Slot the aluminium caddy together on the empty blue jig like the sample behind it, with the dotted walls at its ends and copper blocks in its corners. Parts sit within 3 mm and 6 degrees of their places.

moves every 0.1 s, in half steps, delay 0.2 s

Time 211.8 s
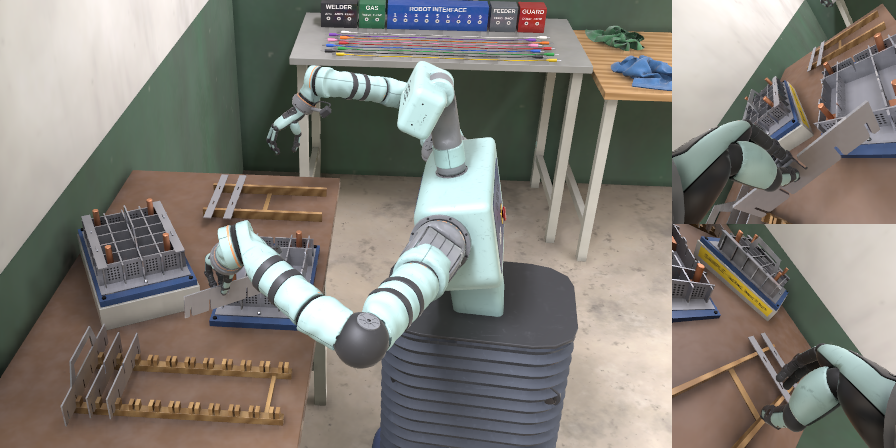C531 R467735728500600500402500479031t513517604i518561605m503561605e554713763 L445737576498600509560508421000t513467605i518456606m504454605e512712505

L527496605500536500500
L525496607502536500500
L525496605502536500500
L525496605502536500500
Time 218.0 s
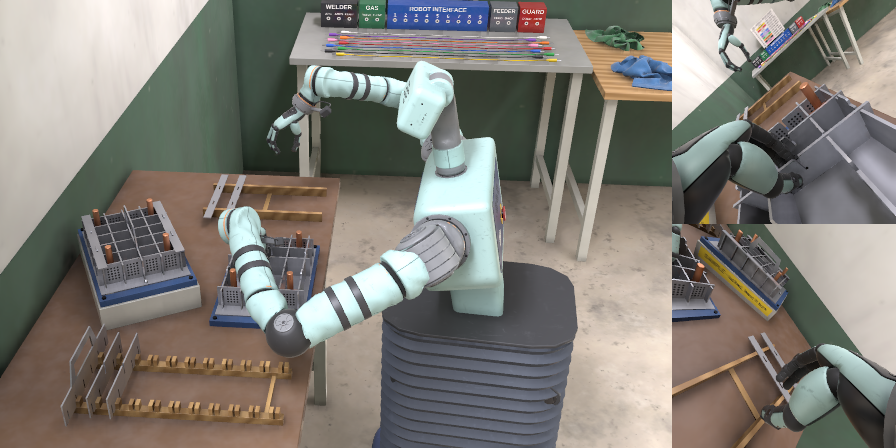C531 R467735728500600500402500479031t513517604i518561605m503561605e554713763 L458762638511599511500511401013t512474605i518447605m504448605e480743547

L502438496
L499426492500498500500
L483438468498486500500
L468460442498474502500e512476461
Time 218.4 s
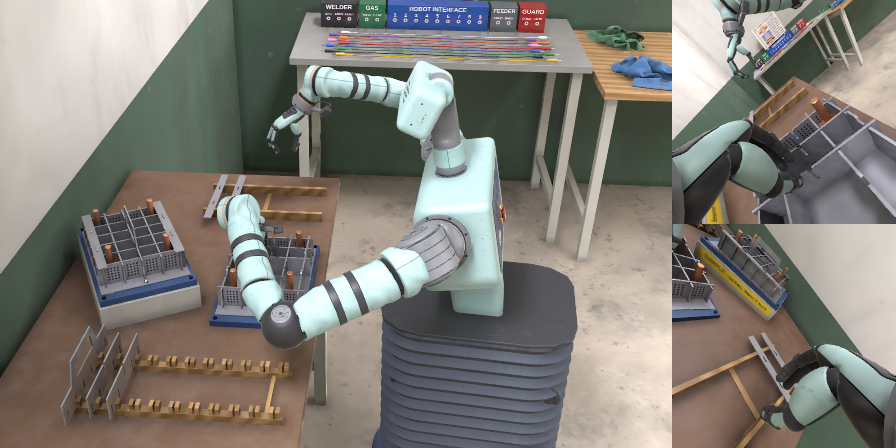C531 R467735728500600500402500479031t513517604i518561605m503561605e554713763 L458752637511599511500511401014t512474605i518447605m504448605e478737546

L461480430498468502500
L457492425498466502500
L456498423498466502500
L455498425498466502500
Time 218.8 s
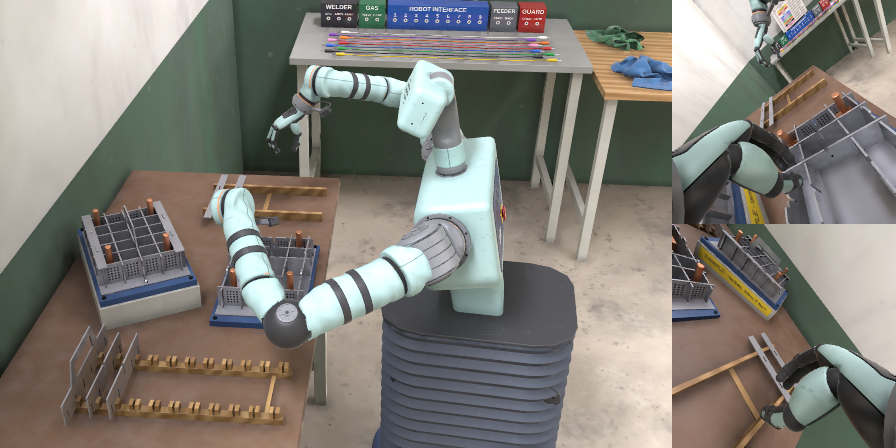C531 R467735728500600500402500479031t513517604i518561605m503561605e554713763 L451745625508599511520509402014t512474605i518447605m504448605e480731539

L457498425498466502500
L457498425498466502500
L457496425498466502500
L455496425496466502500
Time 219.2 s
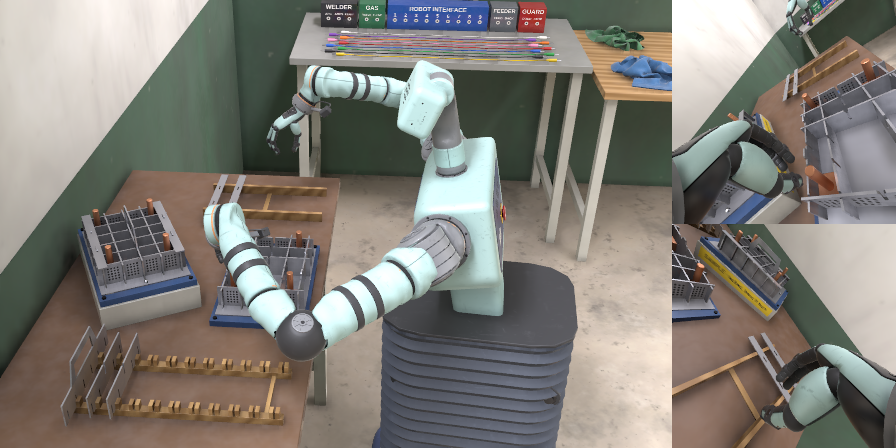C531 R467735728500600500402500479031t513517604i518561605m503561605e554713763 L440745609504599512544509411014t512474605i518447605m504448605e487728527

L455498427496466502500
L457498427498466502500
L457496425498464504500
L457496425496464504500
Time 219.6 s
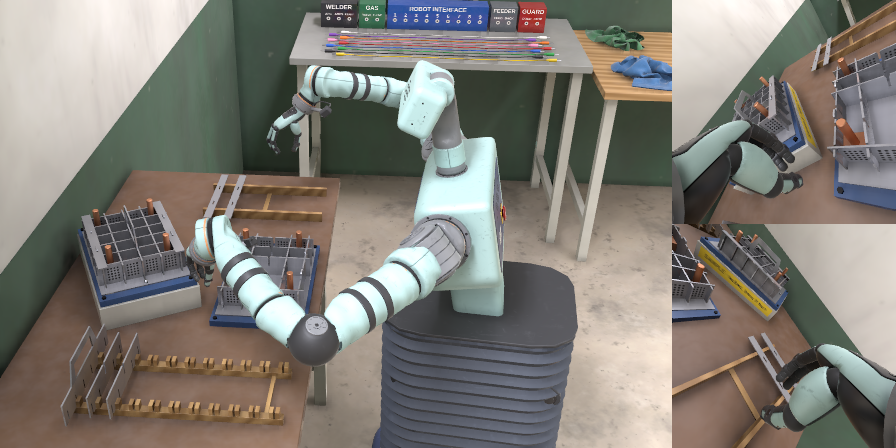C531 R467735728500600500402500479031t513517604i518561605m503561605e554713763 L430745592500599510566507425014t512474605i518447605m504448605e493724520

L457498427496466502500
L457498427498466502500
L455498427498466502500e504502496
L455498427496466504500
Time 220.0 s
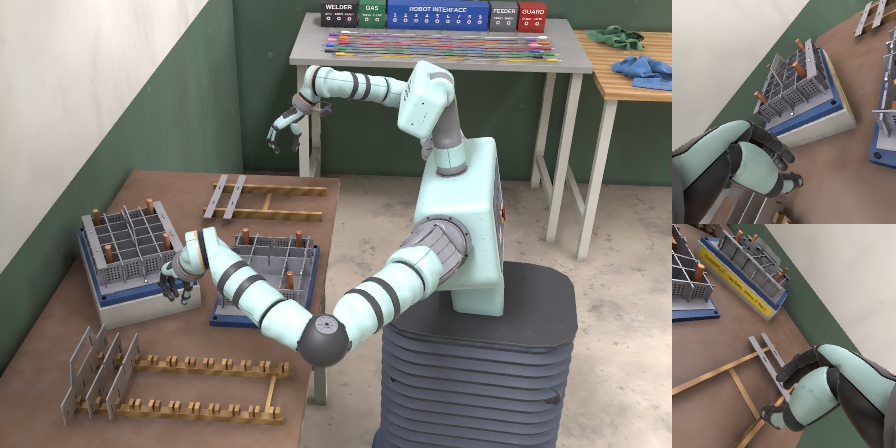C531 R467735728500600500402500479031t513517604i518561605m503561605e554713763 L420745576497600508583507445014t512474605i518447605m504448605e497721516

L455498427496464504500
L457496427496464502500
L457496429496466502500
L457498429496466504500
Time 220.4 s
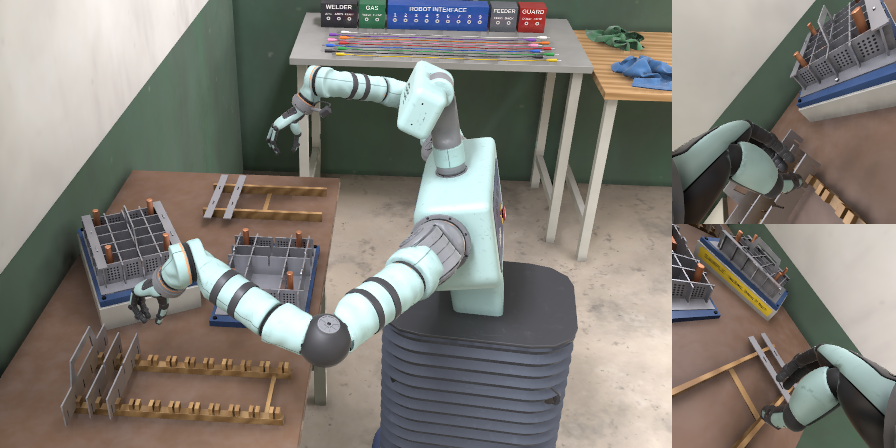C531 R467735728500600500402500479031t513517604i518561605m503561605e554713763 L410745559494600505595507469014t512474605i518447605m504448605e498720515

L461508434498468504500
L466518442498472502500
L479526466498484502500
L493530489498494502500
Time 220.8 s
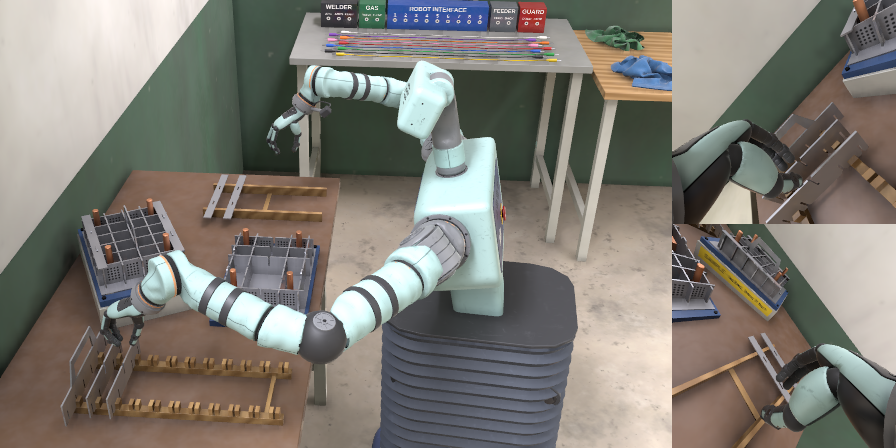C531 R467735728500600500402500479031t513517604i518561605m503561605e554713763 L400747544492600502599508493014t512474605i518447605m504448605e496720516

L502520500
hold
hold
hold
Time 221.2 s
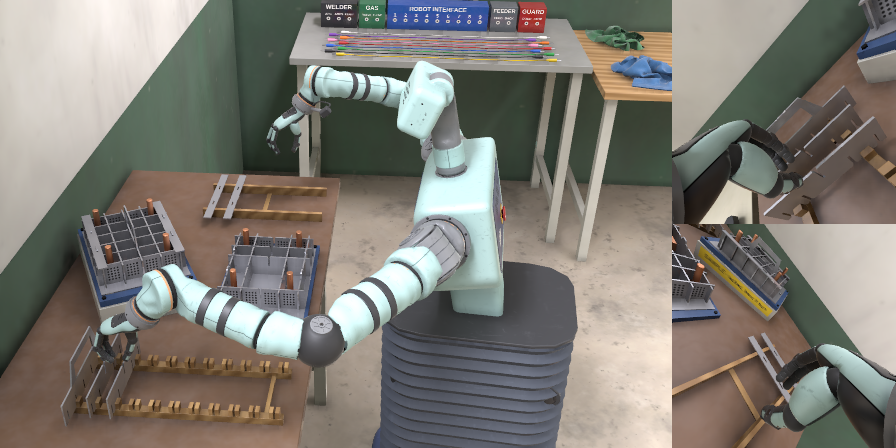C531 R467735728500600500402500479031t513517604i518561605m503561605e554713763 L398752541492600500600508498014t512474605i518447605m504448605e495723517

hold
hold
L502496502
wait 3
L502512500
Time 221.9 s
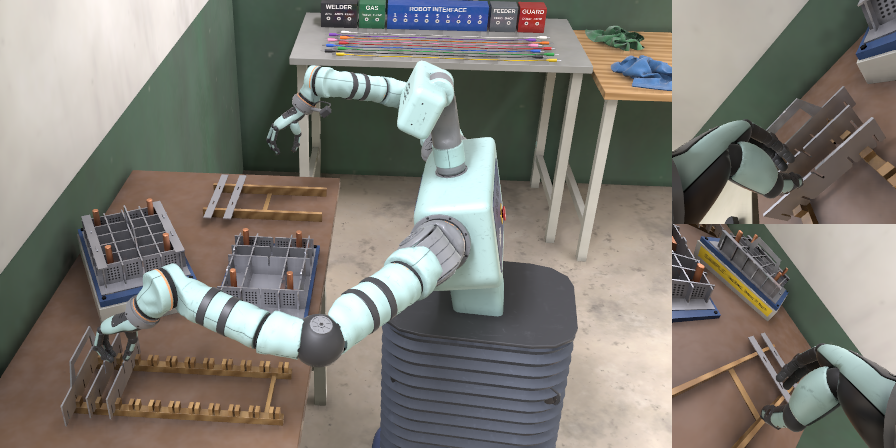C531 R467735728500600500402500479031t513517604i518561605m503561605e554713763 L398752541492600500600508498014t512474605i518447605m504448605e495723517

L502526498
L502532498
L502532498500498502500
L502526500
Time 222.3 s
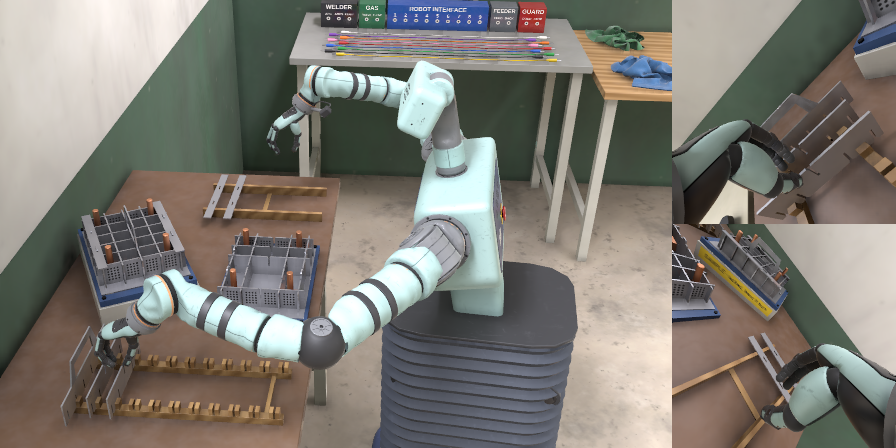C531 R467735728500600500402500479031t513517604i518561605m503561605e554713763 L398756541492600500600508498014t512474605i518447605m504448605e495724517

L504520500500500500500
L504510500
hold
hold
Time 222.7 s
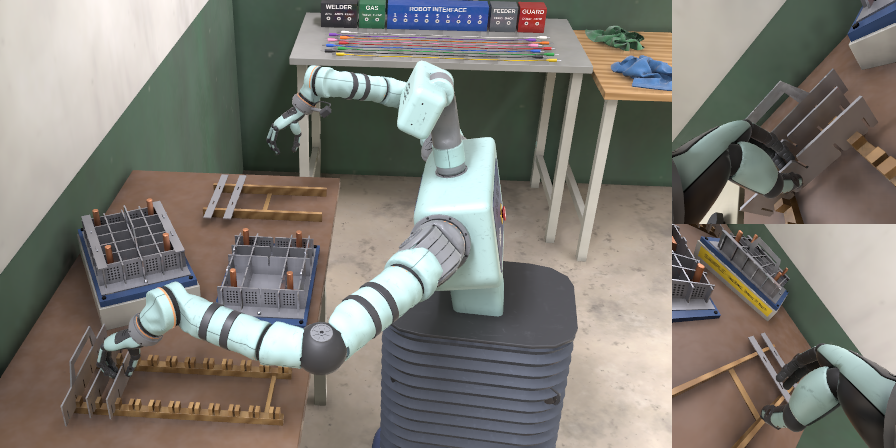C531 R467735728500600500402500479031t513517604i518561605m503561605e554713763 L398762541491600500600509498014t512474605i518447605m504448605e496727517

Lt500495499i500502500m500502500
Lt500493499i500504500m500505500
Lt500494500i500504500
Lt500496500i500505500m500505500
Lt500496500i500505500m500505500
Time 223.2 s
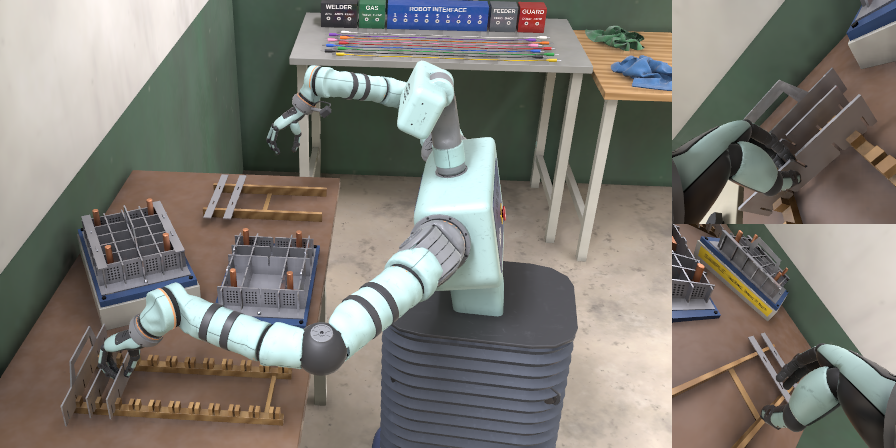C531 R467735728500600500402500479031t513517604i518561605m503561605e554713763 L398762541491600500600509498006t512469604i518450605m504451605e496727517

Li500505500m500503500
Lt501500500i500505500m500500499
L502498500t501495498i500502499m500502498
Lt501492497i499503498m500504498
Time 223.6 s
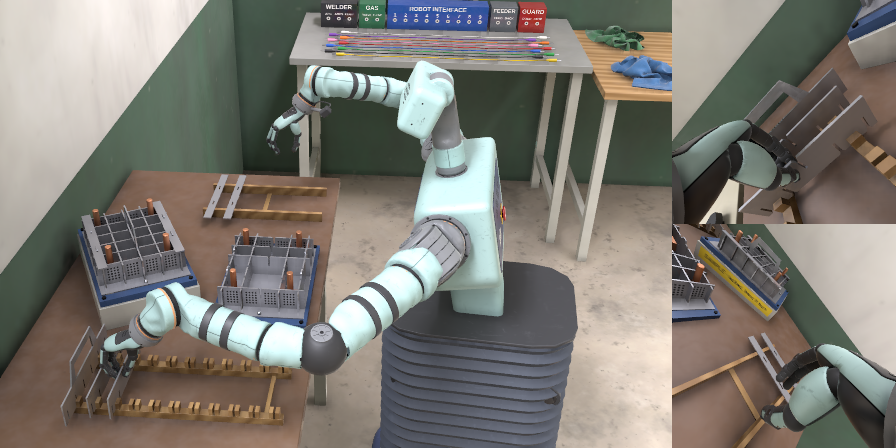C531 R467735728500600500402500479031t513517604i518561605m503561605e554713763 L398762541491600500600509498000t512467605i518454606m504454606e496727517

Lm500503499
Li500504498
hold
Lm500504499
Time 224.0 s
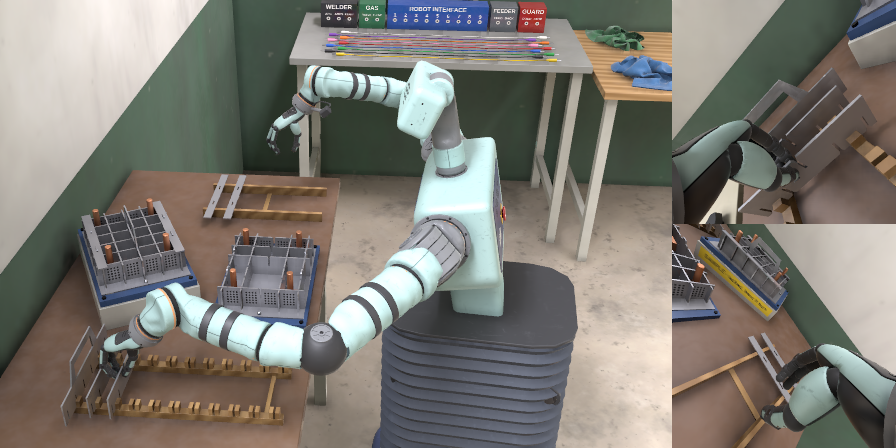C531 R467735728500600500402500479031t513517604i518561605m503561605e554713763 L398762541491600500600509498000t513466604i518455605m503454605e496727517

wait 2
L502478498504500500500
L502456498508500499500
L502430500
L504412500502500500500
